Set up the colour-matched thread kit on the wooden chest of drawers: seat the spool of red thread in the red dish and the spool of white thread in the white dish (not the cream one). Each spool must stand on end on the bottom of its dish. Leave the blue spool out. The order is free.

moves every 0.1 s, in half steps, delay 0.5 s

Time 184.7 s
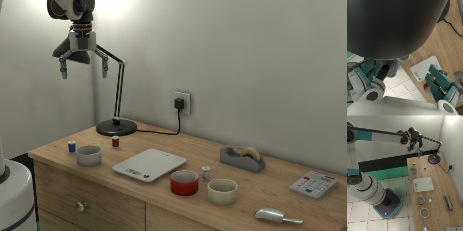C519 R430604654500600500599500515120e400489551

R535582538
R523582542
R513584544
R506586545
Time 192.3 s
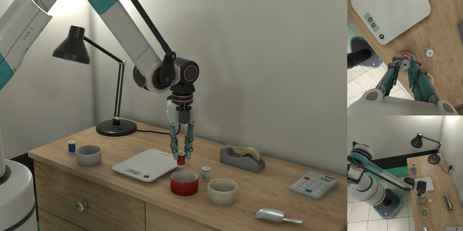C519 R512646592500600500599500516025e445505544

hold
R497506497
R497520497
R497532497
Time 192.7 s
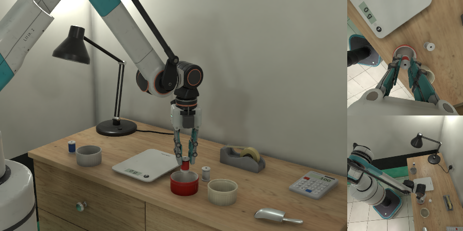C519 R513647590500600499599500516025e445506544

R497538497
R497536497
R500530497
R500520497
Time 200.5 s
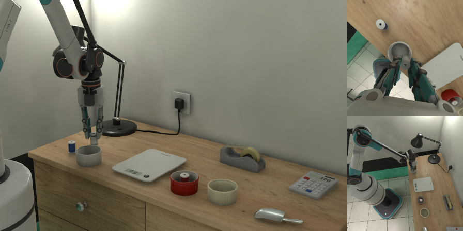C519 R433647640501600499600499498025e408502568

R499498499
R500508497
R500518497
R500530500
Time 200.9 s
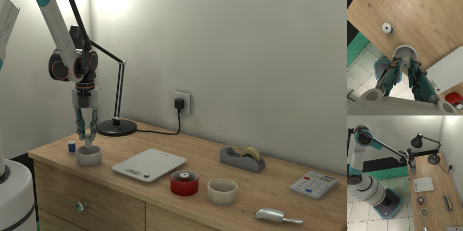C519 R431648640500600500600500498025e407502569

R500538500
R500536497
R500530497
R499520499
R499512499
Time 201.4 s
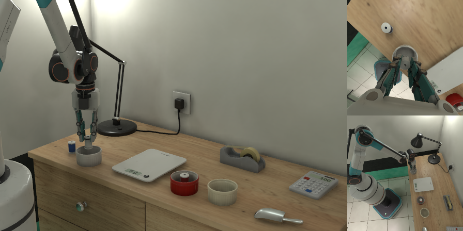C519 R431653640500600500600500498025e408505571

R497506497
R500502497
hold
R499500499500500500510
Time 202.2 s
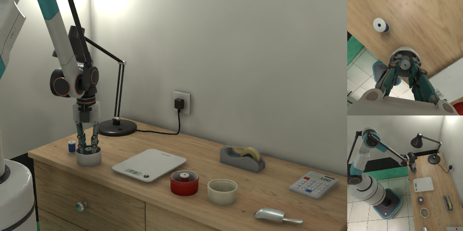C519 R431661640500600500600500498025e410511577

hold
hold
hold
R499486499
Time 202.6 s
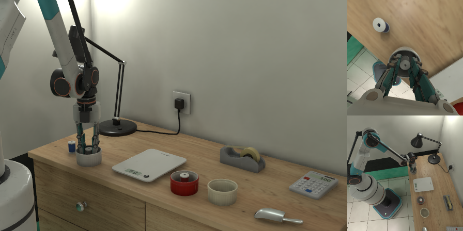C519 R431662640500600500600500498031e410511577

R499474499
R499454496
R497434492
R493418479
R487414465501500499540
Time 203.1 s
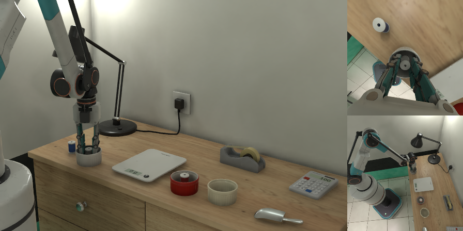C519 R431660640500600500600500498031e410511576

R484426456501500499540
R484444453500500500540
R489464463500500500540
R493478476500500500540
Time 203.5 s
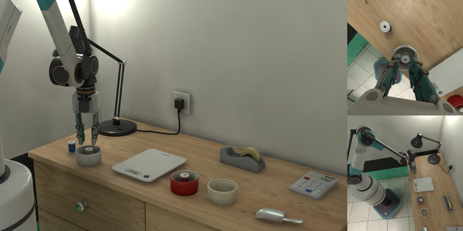C519 R430648638500600499600500498031e407501567

R497490489500500500540
R499496496500500500540
R499498499500500500540
R499498499500500500540
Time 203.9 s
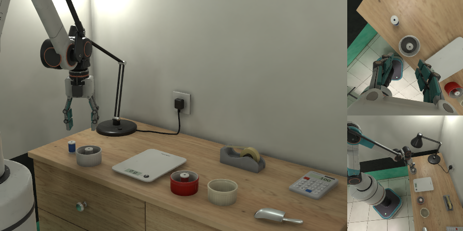C519 R427635629501600500600499498071e403492555

R499496496500500500524
hold
R500498497
hold
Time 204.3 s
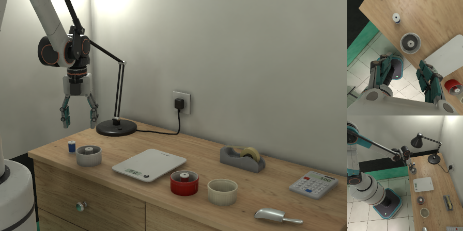C519 R427634628501600500600499498096e402491553

hold
hold
hold
hold
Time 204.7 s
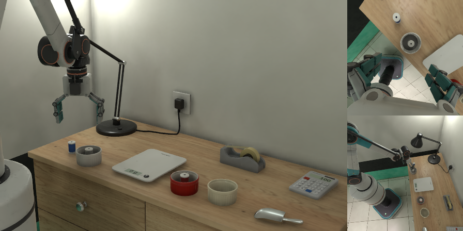C519 R427634628501600500600499498120e402491553

hold
hold
hold
hold
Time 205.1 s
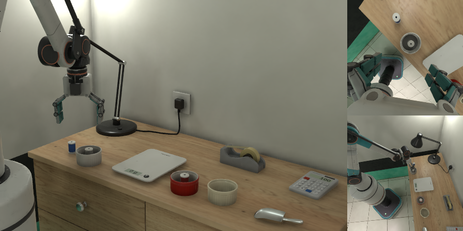C519 R427634628501600500600499498120e402491553

hold
hold
hold
hold
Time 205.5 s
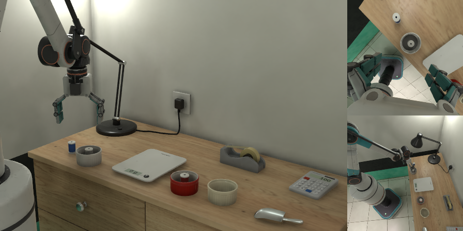C519 R427634628501600500600499498120e402491553

done
